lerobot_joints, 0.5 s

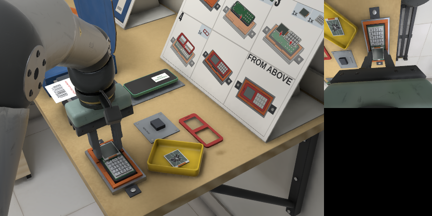R joints -30 30 24 96 -15 55 -31, 404 398 34, 2 2 -100, -100 1 -2, 33. Torso joints 364. Camera 213 -173 571, 39 69 -61, 85 -52 -5
{"j1.pos": -30.1, "j2.pos": 30.3, "j3.pos": 23.7, "j4.pos": 96.0, "j5.pos": -14.6, "j6.pos": 54.9, "j7.pos": -30.5, "grip.pos": 30, "t1.pos": 363.8}

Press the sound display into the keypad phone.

{"j1.pos": -30.1, "j2.pos": 31.0, "j3.pos": 23.7, "j4.pos": 95.4, "j5.pos": -14.4, "j6.pos": 56.5, "j7.pos": -30.8, "grip.pos": 21, "t1.pos": 363.7}
